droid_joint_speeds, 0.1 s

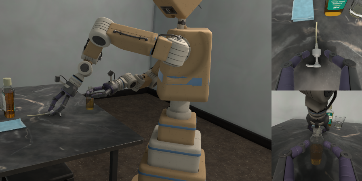R joints 36 6 -75 99 13 -32 119, 422 154 73, 61 77 -19, 78 -62 0, 34, tips 0 -26 146, 0 25 147. L joints 109 6 -135 83 -70 -14 -57, 545 296 23, 45 46 -77, 72 -70 0, 37, tips 0 28 145, 0 -26 146. Torso joints 365. Camera -30 1351 460, 19 -95 -27, -98 -21 6

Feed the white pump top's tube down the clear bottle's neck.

[0.00, 0.00, 0.00, 0.00, 0.00, 0.00, 0.00, 0.86, 0.000, 0.008, -0.018, 0.000, -0.075, -0.028, -0.04, 0.01, -0.02, -0.02, 0.04, -0.03, -0.01, 0.68, 0.000, 0.000, 0.000, 0.000, 0.000, 0.000, 0.000]
